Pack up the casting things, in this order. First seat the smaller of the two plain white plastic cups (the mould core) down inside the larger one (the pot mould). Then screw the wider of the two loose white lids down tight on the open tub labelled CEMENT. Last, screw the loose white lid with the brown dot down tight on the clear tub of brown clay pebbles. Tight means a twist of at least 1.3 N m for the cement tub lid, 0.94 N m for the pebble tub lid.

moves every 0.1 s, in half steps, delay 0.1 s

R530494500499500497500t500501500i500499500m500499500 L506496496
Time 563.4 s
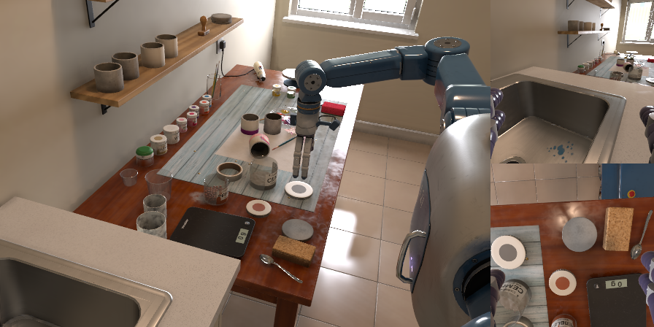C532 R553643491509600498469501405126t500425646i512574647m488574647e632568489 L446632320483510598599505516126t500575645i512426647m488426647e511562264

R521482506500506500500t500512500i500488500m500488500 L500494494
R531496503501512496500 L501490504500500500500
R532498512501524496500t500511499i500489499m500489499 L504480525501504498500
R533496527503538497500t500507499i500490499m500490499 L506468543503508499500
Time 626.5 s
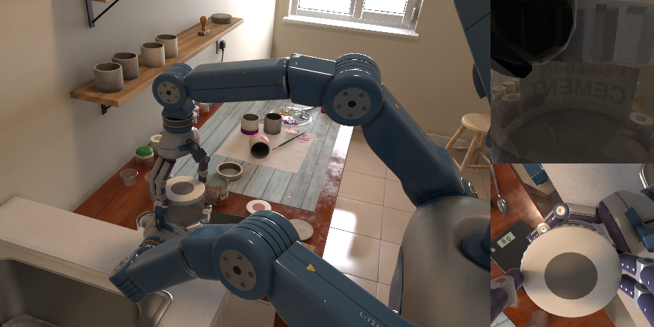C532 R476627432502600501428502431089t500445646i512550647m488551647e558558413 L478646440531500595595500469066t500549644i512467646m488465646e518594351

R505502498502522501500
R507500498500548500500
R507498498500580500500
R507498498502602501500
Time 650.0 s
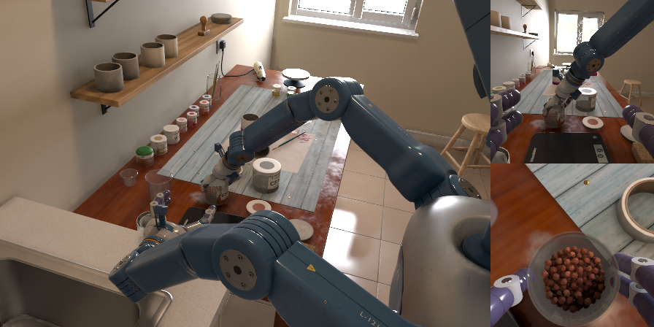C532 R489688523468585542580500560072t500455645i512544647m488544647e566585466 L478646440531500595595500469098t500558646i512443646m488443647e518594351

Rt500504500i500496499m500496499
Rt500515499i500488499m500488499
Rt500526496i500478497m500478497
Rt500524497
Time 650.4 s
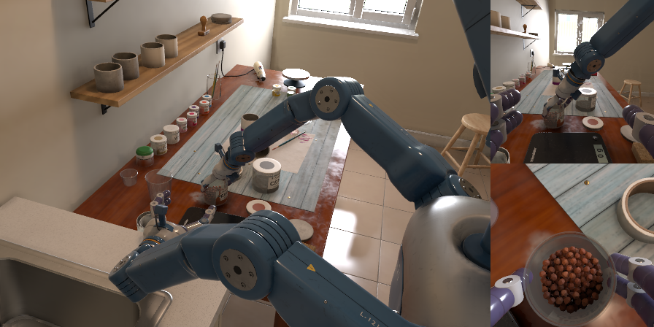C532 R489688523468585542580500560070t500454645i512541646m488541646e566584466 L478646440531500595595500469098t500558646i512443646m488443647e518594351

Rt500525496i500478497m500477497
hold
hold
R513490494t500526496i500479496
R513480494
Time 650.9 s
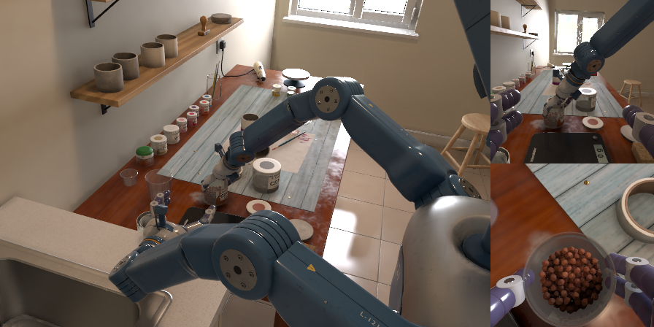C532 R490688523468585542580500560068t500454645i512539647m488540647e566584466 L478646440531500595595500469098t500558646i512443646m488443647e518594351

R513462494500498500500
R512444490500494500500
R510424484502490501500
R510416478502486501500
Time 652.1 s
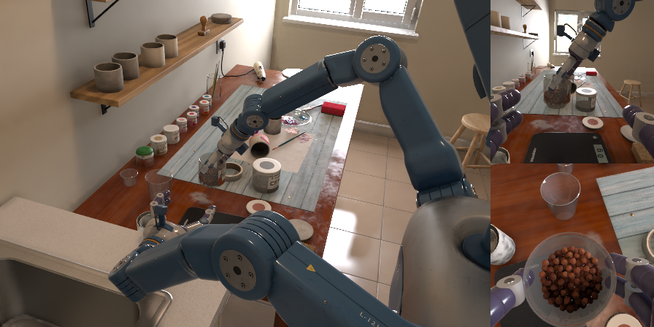C532 R488654500452584525545499589068t500454645i512539647m488540647e585562462 L478646440531500595595500469098t500558646i512443646m488443647e518594351

R508466424500462500500
R507466424500462500500
R507466424500464500500
R506466426498464499500
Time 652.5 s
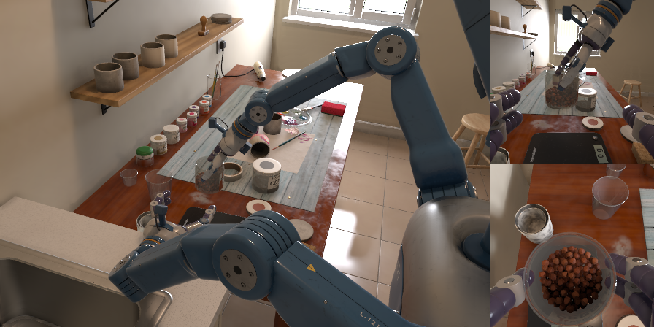C532 R487648484447584512520499598068t500454645i512539647m488540647e589556458 L478646440531500595595500469098t500558646i512443646m488443647e518594351

R504466425498462499500
R500466423500462500500
R497468422500464500500
R493470419500464500500
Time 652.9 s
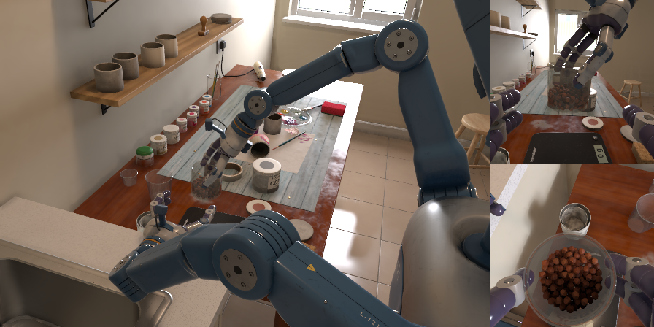C532 R486641468446584498494498600068t500454645i512539647m488540647e590550451 L478646440531500595595500469098t500558646i512443646m488443647e518594351

R490476417498468499500
R483482413498470499500
R478488413498476499500
R478492415497480501500
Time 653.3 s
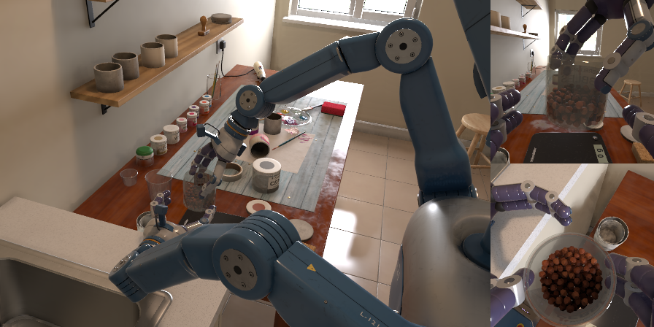C532 R483637451449585487472498596068t500454645i512539647m488540647e586546439 L478646440531500595595500469098t500558646i512443646m488443647e518594351

R479494422497484501500
R482496434497490501500
R484498445
R488498457
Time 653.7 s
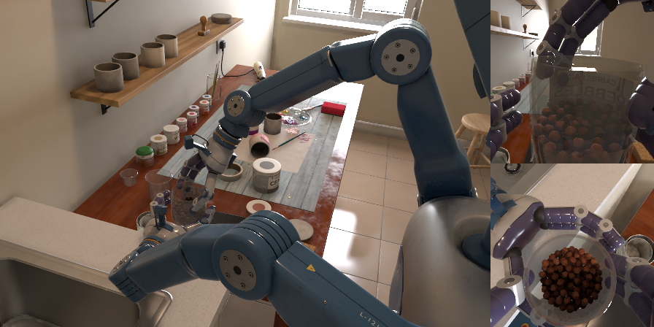C532 R478636436450585482463498593068t500454645i512539647m488540647e579544425 L478646440531500595595500469098t500558646i512443646m488443647e518594351

R494498470
R499498480
R502498490
hold
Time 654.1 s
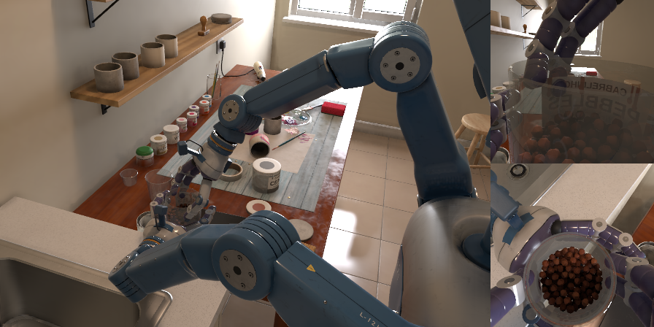C532 R476636431450585482463499593068t500455645i512539647m488540647e577545418 L478646440531500595595500469098t500558646i512443646m488443647e518594351

hold
hold
hold
hold
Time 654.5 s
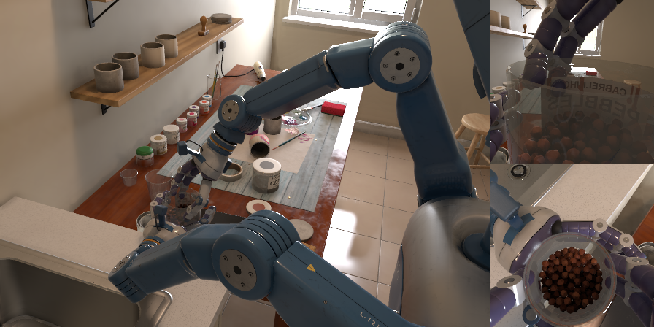C532 R476636431450585481463499593068t500455645i512539647m488540647e577545418 L478646440531500595595500469098t500558646i512443646m488443647e518594351

Li500503500m500501500
Li500506500m500504500
hold
Li500506500m500504500
Li500506500m500504500
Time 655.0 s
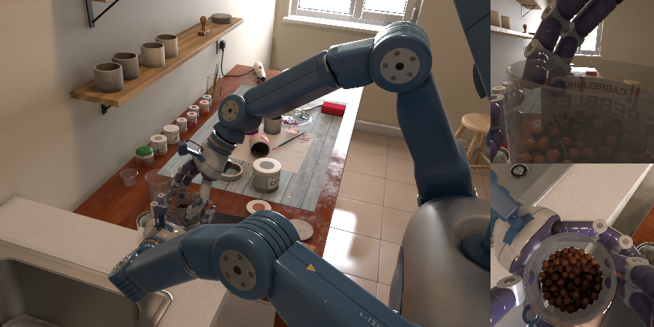C532 R476636431450584481463499593068t500455645i512539647m488540647e577545418 L478646440531500595595500469094t500558646i512447646m488446647e518594351

Li500506500m500504500
Li500506500m500504500
Li500506500m500504500
Li500505500m500504500
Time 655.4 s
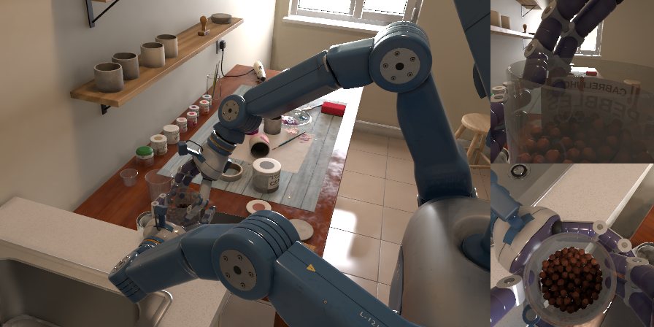C532 R476636431450584481463499593068t500455645i512539647m488540647e577545418 L478646440531500595595500469089t500558646i512454646m488450647e518594351

Li500505500m500505500
Li500505500m500505500
Li500505500m500505500
Li500505500m500505500
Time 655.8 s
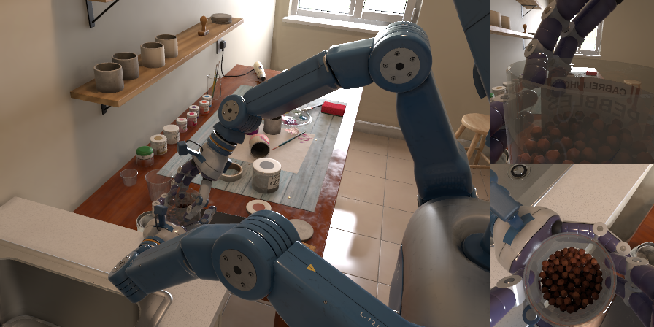C532 R476636431450584481463499593068t500455645i512539647m488540647e577545418 L478646440531500595595500469084t500558646i512460646m488455647e518594351

Lt500499500i500505500m500505500
Li500505500m500505500
Li500505500m500505500
Li500505500m500505500
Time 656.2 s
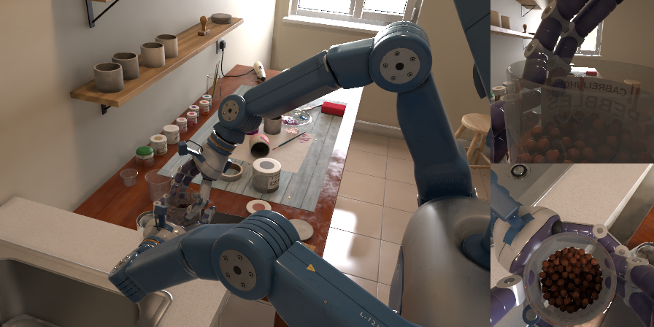C532 R476636431450584481463499593068t500455645i512539647m488540647e577545418 L478646440531500595595500469078t500558645i512465646m488461647e518594351

Li500505500m500505500
Li500505500m500505500
Li500505500m500505500
Li500505500m500505500
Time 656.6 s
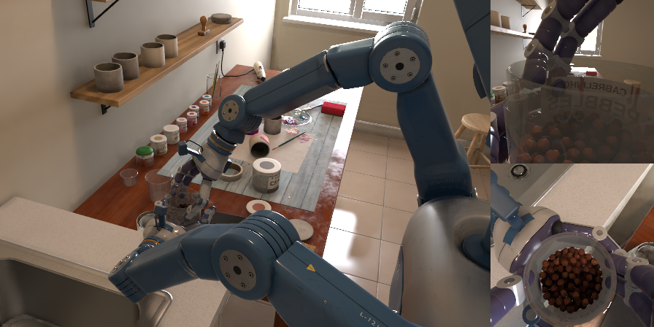C532 R476636431450584481463499593068t500455645i512539647m488540647e577545418 L478646440531500595595500469072t500558645i512471646m488466647e518594351

Li500505500m500506500
Li500504500m500506500
Li500504500m500506500
Li500504500m500506500
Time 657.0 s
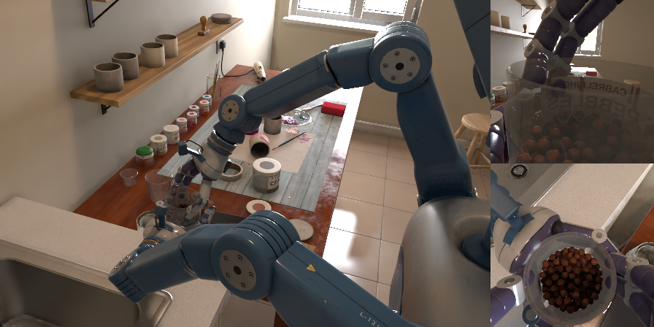C532 R476636431450584481463499593068t500455645i512539647m488540647e577545418 L478646440531500595595500469066t500558645i512476646m488472647e518594351

Li500504500m500506500
Li500504500m500506500
Li500504500m500506500
Li500504500m500506500
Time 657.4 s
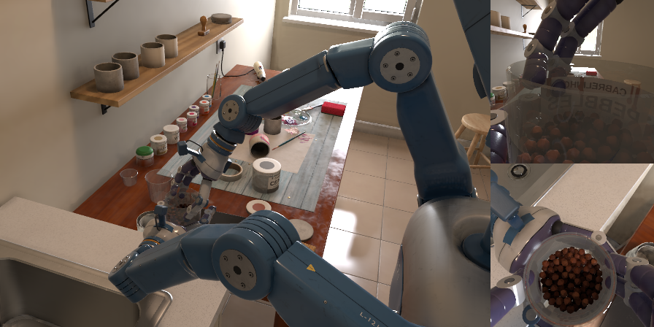C532 R476636431450584481463499593068t500455645i512539647m488540647e577545418 L478646440531500595595500469061t500558645i512481646m488479647e518594351

Li500504500m500506500
Li500505500m500501500
Li500505500
Li500505500
Lt500486500i500504498m500507498
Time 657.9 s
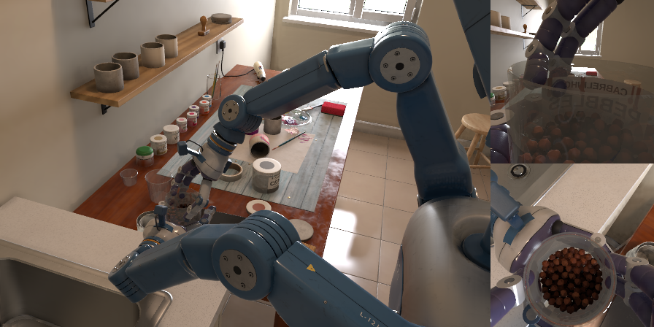C532 R476636431450585481463499593068t500455645i512539647m488540647e577545418 L477646440531500595595500469057t500558645i512485647m488483647e518594351

Lt500476499i500511495m500514495
Lt500469497i500517492m500520492
Lt500474496i500519492m500519492
Lt500477497i500520493m500520493
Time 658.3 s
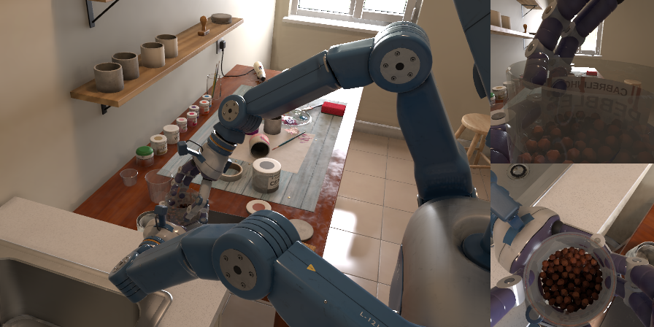C532 R476636431450585482464499593068t500455645i512539647m488540647e577545418 L478646440531500595595500469036t500541644i512488645m488488645e518594351

Lt500479497
Lm500520494
Lt500479497i500520492
hold
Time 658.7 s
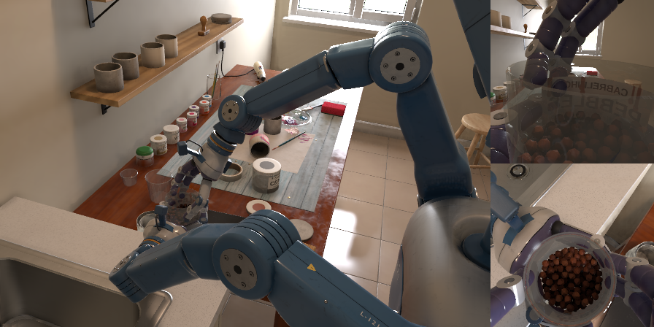C532 R476636431450585482464499593068t500455645i512539647m488539647e577545417 L477646440531500595595500469034t500540644i512489646m488488645e519594351

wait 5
Rt500523497i500481496m500480496
Rt500511499i500491499m500491499
Rt500499500i500501500m500501500
Rt500497500i500503500m500503500
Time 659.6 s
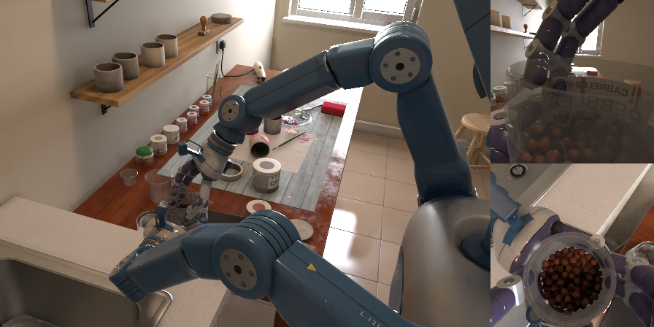C532 R476636431450585482464499593068t500454645i512539647m488540646e577545417 L477646440531500595595500469034t500540644i512489646m488488646e519594351

Rt500496500i500504500m500505500
Rt500488500i500515500m500515500
Rt500490500m500517500
Rt500496500i500510500m500519500
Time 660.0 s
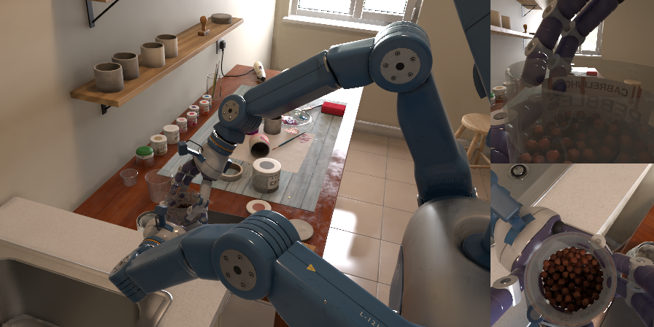C532 R476636431450585481463499593078t500449645i512545647m488542646e577545418 L477646440531500595595500469034t500540644i512489646m488488646e518594351

Ri500503500m500519499 L510494497
Rm500509499
Rm500498500
R503498497i500499500m500494501
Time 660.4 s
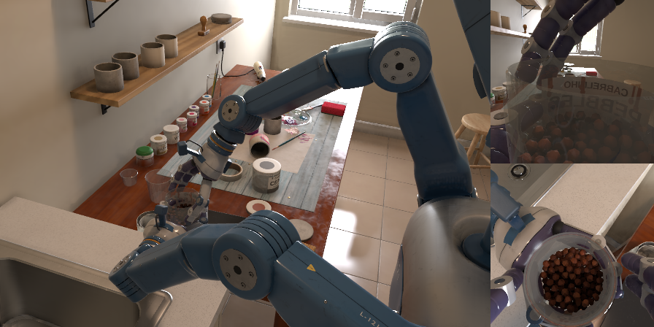C532 R476636431450585481463499593096t500444645i512555647m488560646e577545418 L478646440531500595595500469034t500540644i512490645m488488646e519594351

hold
hold
Rm500498500
hold
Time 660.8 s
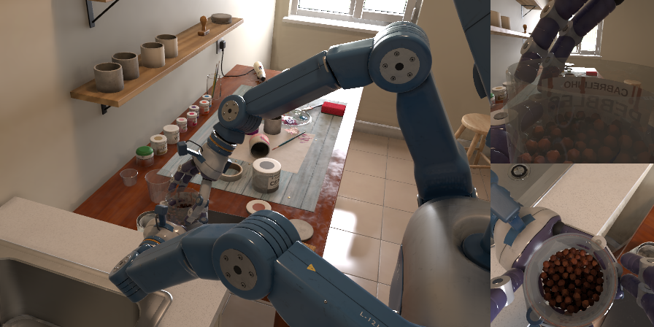C532 R476636431450584481463499593093t500445645i512554647m488555647e577545418 L478646440531500595595500469034t500540644i512490645m488488646e519594351

hold
R506498496
hold
hold
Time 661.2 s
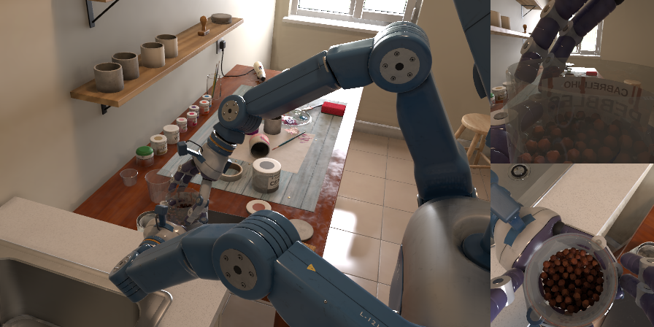C532 R476636430450585481463499593093t500445645i512554647m488554647e577545417 L478646440531500595595500469034t500540644i512490645m488488646e519594351

hold
hold
hold
hold
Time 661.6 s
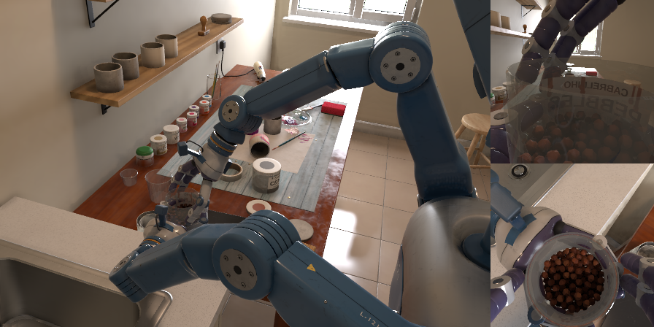C532 R476636430450584481463499593093t500445645i512554647m488554647e577545417 L478646440531500595595500469034t500540644i512490645m488488646e519594351

hold
hold
hold
R503488497t500497500i500503500m500503500
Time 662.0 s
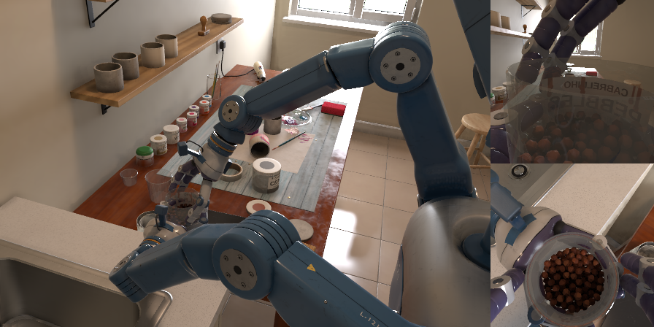C532 R476636430450584481463499593093t500445645i512554647m488554647e577545417 L478646440531500595595500469034t500540644i512490645m488488646e519594351

R504478499
R505464504502498501500
R509456512503496499500t500499500
R515454529504490495500
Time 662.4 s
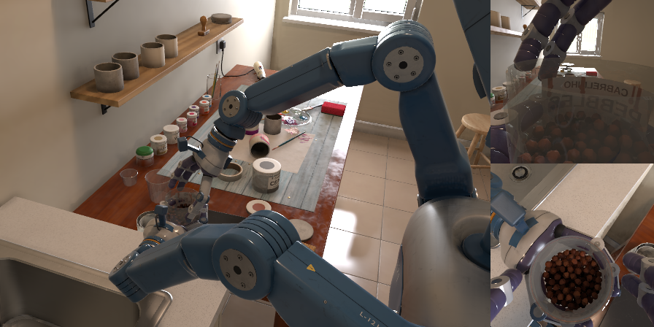C532 R476632431450585481463499593097t500442646i512556647m488556647e579544417 L478646440531500595595500469034t500540644i512490645m488488646e519594351

R520462550507486494500
R526482574510480491500
R534500589512474490500
R538520593515472488500
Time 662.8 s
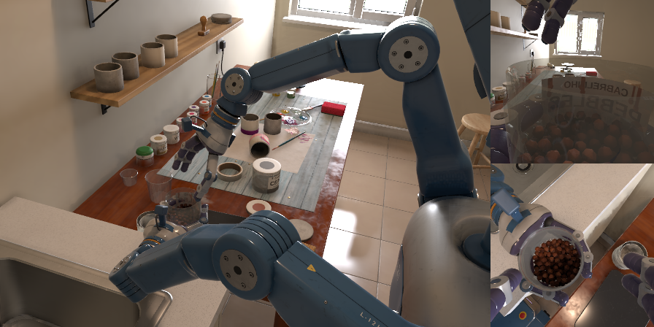C532 R480625440455587480454496589098t500442646i512557647m488557647e582543427 L478646440531500595595500469034t500540644i512490645m488488646e519594351

R544534589515472488500
R547550581516472487500
R551562576516472487500
R551572570515474488500
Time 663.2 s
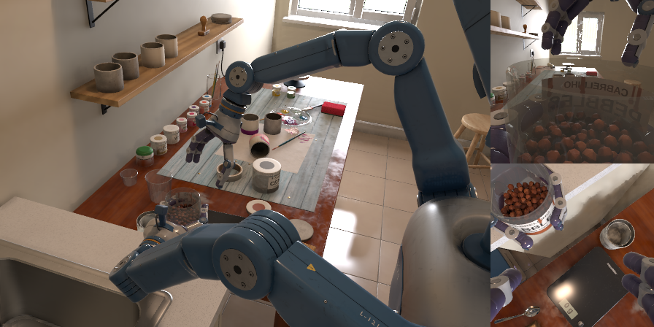C532 R488632459467592480436493577098t500442646i512557647m488557647e584548443 L478646440531500595595500469034t500540644i512490645m488488646e519594351

R552574568513474488500
R554576567514474486500
R554574567516474487500
R554574567515474488500
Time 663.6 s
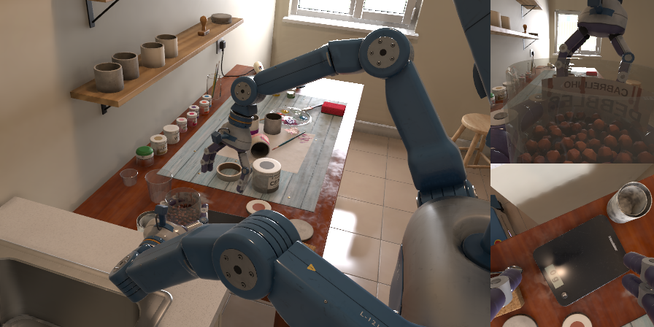C532 R498647473478596483422493562098t500442646i512557647m488557647e584556455 L478646440531500595595500469034t500540644i512490645m488488646e519594351

R555574565515474488500
R556578567515474488500
R556576567516474487500
R556574567514474486500
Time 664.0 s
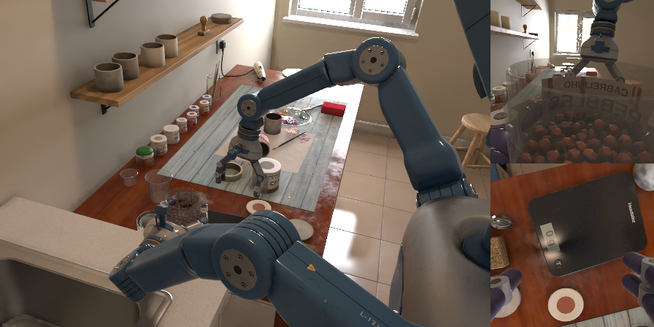C532 R508663487488599489411494546098t500442646i512557647m488557647e585564464 L478646440531500595595500469034t500540644i512490645m488488646e519594351

R555574565513474488500
R553572560512478490500
R548568554512482491500
R542558547508488495500
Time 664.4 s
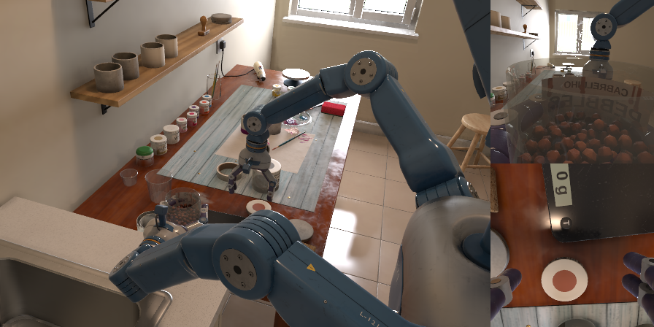C532 R518679501497600496404499529098t500442646i512557647m488557647e584574472 L478646440531500595595500469034t500540644i512490645m488488646e519594351

R534546536506494496500
R523532523
R519518513
R515506505
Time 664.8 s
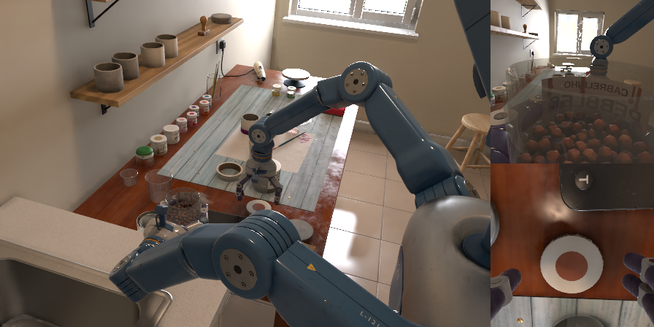C532 R523690509500600500403500523098t500442646i512557647m488557647e583581476 L478646440531500595595500469034t500540644i512490645m488488646e519594351

hold
R509496499500500500500
hold
hold
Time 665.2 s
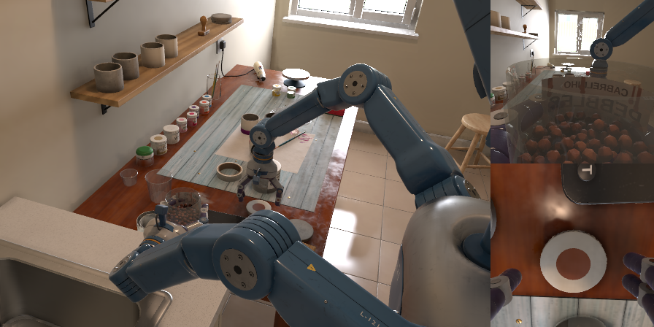C532 R524691510500600500403500523098t500442646i512557647m488557647e583582476 L478646440531500595595500469034t500540644i512490645m488488646e519594351

hold
R509496499
hold
R506496500
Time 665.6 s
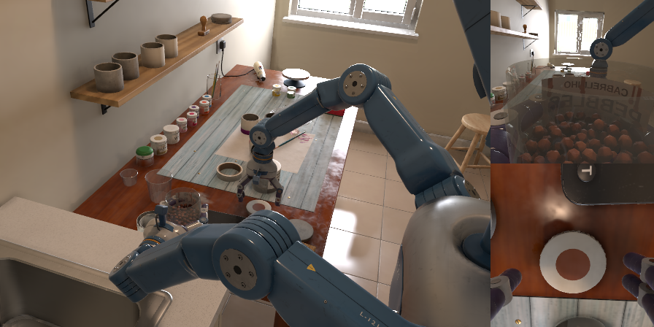C532 R524691510500600500403500522098t500442646i512557647m488557647e583582476 L478646440531500595595500469034t500540644i512490645m488488646e519594351

hold
hold
hold
hold
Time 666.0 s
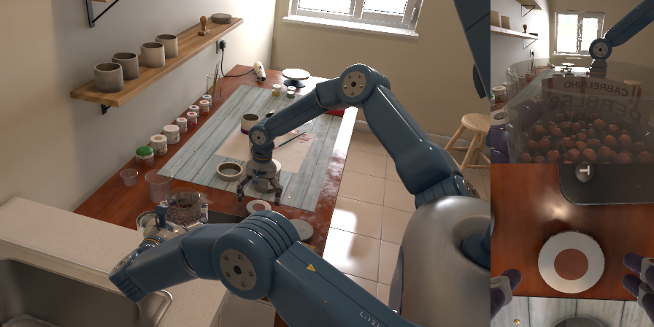C532 R524691510500600500403500522098t500442646i512557647m488557647e583582476 L478646440531500595595500469034t500540644i512490645m488488646e519594351

hold
hold
hold
hold
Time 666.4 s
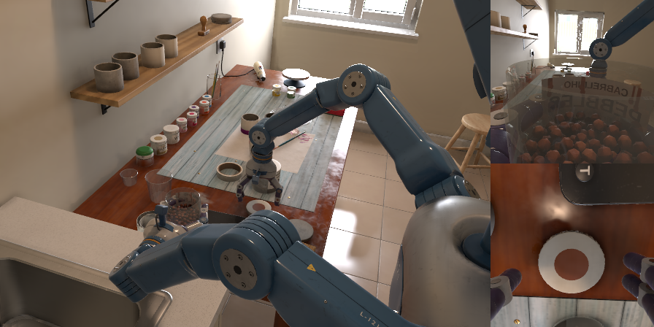C532 R524691510500600500403500522098t500442646i512557647m488557647e583582476 L478646440531500595595500469034t500540644i512490645m488488646e519594351

hold
hold
R511500500
R510506502
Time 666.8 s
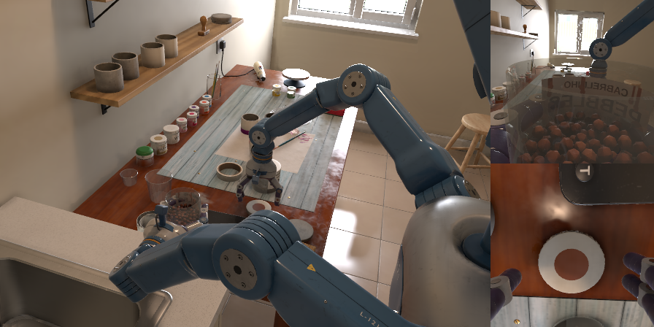C532 R524691510500600500403500522098t500442646i512557647m488557647e583582476 L478646440531500595595500469034t500540644i512490645m488488646e519594351

R512512502
R512516502
R512520502
R510520502502502501500
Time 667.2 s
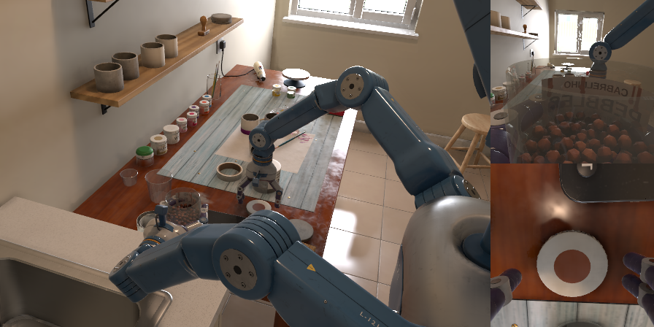C532 R524694510500600500403500522098t500442646i512557647m488557647e582583476 L478646440531500595595500469034t500540644i512490645m488488646e519594351

R511518500
R509514499
R509508499
R509504499
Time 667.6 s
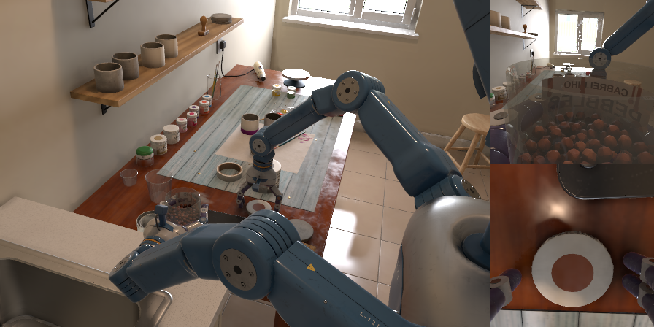C532 R524699511500600500403500523098t500442646i512557647m488557647e580586477 L478646440531500595595500469034t500540644i512490645m488488646e519594351

hold
hold
hold
hold
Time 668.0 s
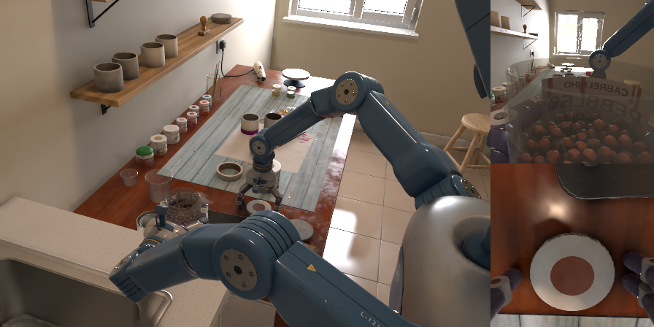C532 R524700511499600500403499523098t500442646i512557647m488557647e580586477 L478645440531500595595500469034t500540644i512490645m488488646e519594351

R509498499501500498500
hold
hold
hold
